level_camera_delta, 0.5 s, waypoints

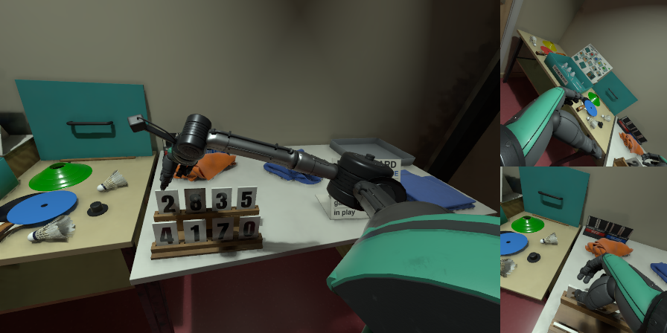R -198 330 438, -39 92 -9, -18 2 98, 19, tips 15 30 124, 24 64 125, 6 64 125, -10 40 66, -22 39 60. L -530 198 -37, 37 22 90, 93 -10 -36, 96, tips 15 12 123, 21 -106 124, 4 -106 125, -13 -107 122, -28 -104 102. Base. Head -42 26. Camera 517, 4 51 86, 100 -9 0

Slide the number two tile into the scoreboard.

R501537501500501501486t500508500i500493500m500493500r500500500l500500500 L500500500 B500500500
